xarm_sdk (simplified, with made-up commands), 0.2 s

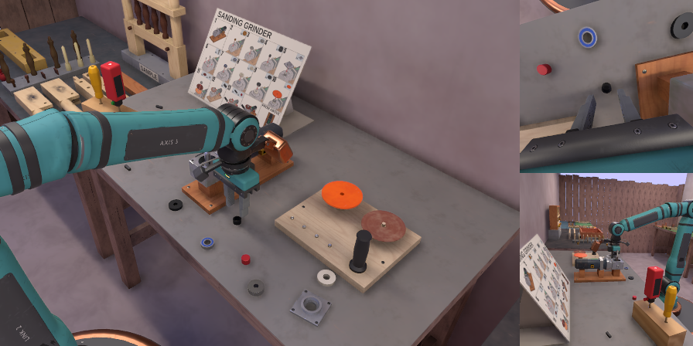R 451 266 54, 0 0 -100, -51 86 0, 40. Base. Camera 341 -538 810, 16 76 -63, 98 -20 0
arm.set_servo_cartesian([450.6, 265.9, 53.7, -179.9, 0.1, -149.0])
arm.set_gripper_position(307)
base.move(0.0, 0.0, 0.0)

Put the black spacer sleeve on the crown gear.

arm.set_servo_cartesian([450.1, 265.3, 38.6, -179.9, 0.1, -149.0])
base.move(-0.1, 0.0, 0.0)
